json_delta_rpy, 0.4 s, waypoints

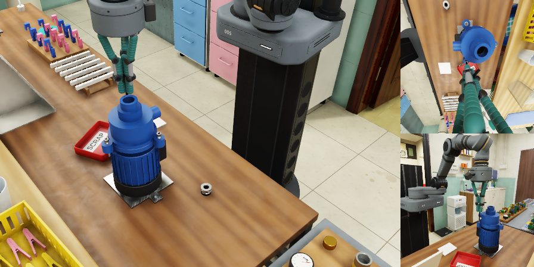R 579 26 229, 1 0 -100, 82 58 1, 4. Base. Camera 1048 639 732, -58 -50 -64, -66 75 1

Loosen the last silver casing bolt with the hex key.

{"arm": {"position": {"x": -1.5, "y": -0.2, "z": 1.2}, "rotation": {"roll": 0.7, "pitch": 0.1, "yaw": -52.4}, "grip": 0.00}, "base": {"forward": 0.0, "left": -0.1, "turn_left": 0.0}}
